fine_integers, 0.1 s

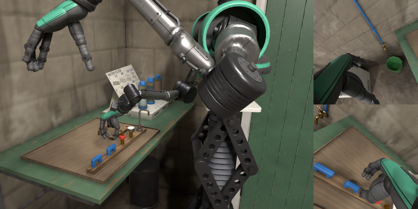R 439 17 101, 0 0 -100, 94 -35 0, 30, tips 15 24 124, 24 69 126, 6 69 125, -10 40 66, -21 39 59. L 418 426 462, 0 0 -100, -100 0 0, 96, tips 15 12 123, 21 -106 124, 4 -106 125, -13 -107 122, -28 -104 102. Base. Camera 173 944 542, 7 -95 -30, -100 -8 1
43926,1650,10087,25791,17901,-38,2960,1508,2441,12415,2361,6918,12558,598,6884,12535,-995,4026,6578,-2135,3919,5948,41805,42641,46183,-22213,22211,0,9600,1504,1202,12308,2110,-10567,12423,399,-10620,12530,-1253,-10690,12154,-2813,-10437,10222,0,0,0

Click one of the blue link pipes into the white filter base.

44067,2722,8806,25755,18029,151,2991,1461,2400,12437,2357,6914,12559,595,6891,12540,-997,4024,6583,-2107,3922,5959,41813,42591,46196,-22212,22213,-2,9600,1504,1202,12308,2109,-10567,12423,399,-10620,12530,-1253,-10690,12154,-2813,-10437,10222,-4,2,2
